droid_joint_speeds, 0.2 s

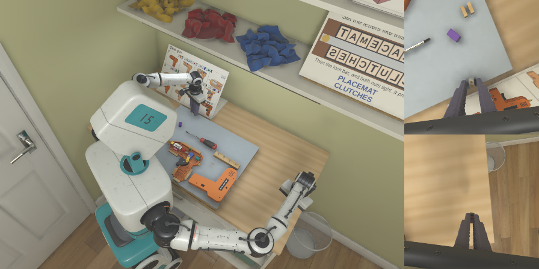R joints 85 44 -80 62 84 -95 12, 575 -376 104, -1 0 -100, 8 -100 0, 8. L joints 95 38 -114 54 -74 76 15, 592 375 43, 0 0 -100, -5 100 0, 25. Torso joints 376. Base. Camera -85 -565 1342, 38 48 -79, 82 -58 4

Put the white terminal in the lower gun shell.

[0.00, 0.00, 0.00, -0.01, 0.00, 0.00, 0.00, 0.96, -0.01, 0.00, 0.00, -0.01, 0.00, -0.01, -0.01, 0.81, 0.000, 0.000, 0.000, 0.00]
